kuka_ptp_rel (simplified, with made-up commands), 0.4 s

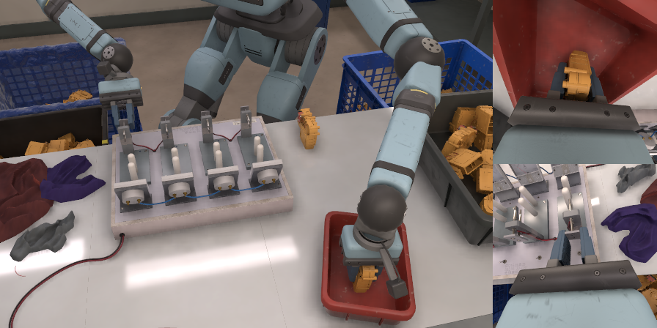R joints 74 21 -98 96 18 -36 67, 633 73 114, 61 62 -50, 71 -70 0, 19. L joints 56 55 -55 52 72 -82 26, 657 694 39, 1 -1 -100, 56 -83 1, 29. Torso joints 237. Camera 1174 775 753, -61 -40 -68, -55 84 0

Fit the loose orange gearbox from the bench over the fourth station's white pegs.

R: GRIP(13.6)
L: PTP_REL {A1 -0.21, A2 -0.34, A3 0.00, A4 -0.60, A5 -0.06, A6 0.38, A7 -0.26}
L: GRIP(55.7)
